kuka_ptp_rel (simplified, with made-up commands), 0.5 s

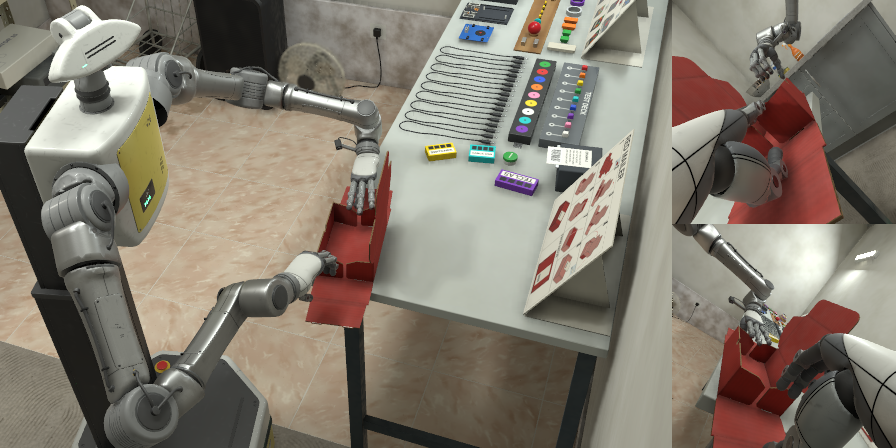R joints 28 54 -63 132 26 -28 24, 470 -39 923, 19 41 -89, 37 81 45, 55, tips 13 15 134, 25 87 135, 6 87 135, -12 87 131. L joints 19 54 -22 80 122 -75 -95, 534 345 809, 10 -45 -89, 2 89 -45, 69, tips 26 -80 108, 33 -162 95, 6 -168 108, -25 -163 95. Torso joints 774. Base. Camera 742 -1289 2240, -13 73 -67, 99 13 -4

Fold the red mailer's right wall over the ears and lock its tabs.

R: PTP_REL {A1 -4.49, A2 3.06, A3 1.95, A4 -0.75, A5 -1.01, A6 6.52, A7 -1.50}
R: GRIP(55.7)
L: PTP_REL {A1 0.07, A2 -0.05, A3 -0.03, A4 -0.10, A5 -0.03, A6 -0.03, A7 0.00}
L: GRIP(69.8)
L: SET_thumb({thumb_x -1.2, thumb_y 3.4, thumb_z 2.8})
